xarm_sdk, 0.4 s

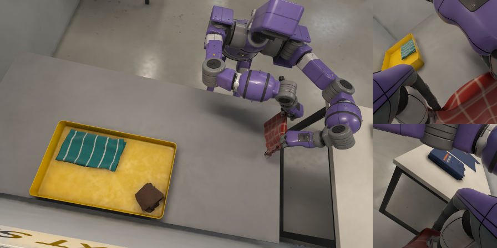R 451 181 1013, 0 -1 -100, 0 100 -1, 0, tips 14 40 123, 16 54 124, 7 45 63, -10 43 56. L 586 179 1015, -1 1 -100, 0 100 1, 0, tips 6 -46 121, 17 -55 125, 7 -45 63, -11 -43 56. Base. Camera 944 -300 1882, -37 5 -93, -17 98 12
right.set_servo_cartesian([450.9, 181.1, 1013.2, -179.5, -0.2, 179.9])
right.set_gripper_position(0)
right.move_thumb(14.3, 39.8, 123.1)
right.move_index(16.5, 54.0, 124.1)
right.move_middle(6.6, 45.1, 62.6)
right.move_ring(-10.0, 43.0, 55.7)
left.set_servo_cartesian([585.6, 179.0, 1015.1, 179.6, -0.3, 179.8])
left.set_gripper_position(0)
left.move_thumb(6.2, -45.8, 120.9)
left.move_index(17.4, -55.1, 124.7)
left.move_middle(6.6, -45.3, 62.5)
left.move_ring(-10.7, -42.8, 56.0)
base.move(0.0, 0.0, 0.0)

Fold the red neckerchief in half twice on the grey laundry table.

right.set_servo_cartesian([451.2, 180.5, 1012.3, -179.5, -0.2, 180.0])
right.move_thumb(17.9, 59.6, 114.8)
right.move_index(19.9, 35.7, 115.7)
right.move_middle(6.6, 44.4, 63.3)
right.move_ring(-10.0, 42.3, 56.3)
left.set_servo_cartesian([587.1, 178.9, 1014.7, 179.7, -0.3, 179.8])
left.move_thumb(17.2, -61.8, 114.7)
left.move_index(20.3, -34.1, 114.6)
left.move_middle(6.6, -44.5, 62.7)
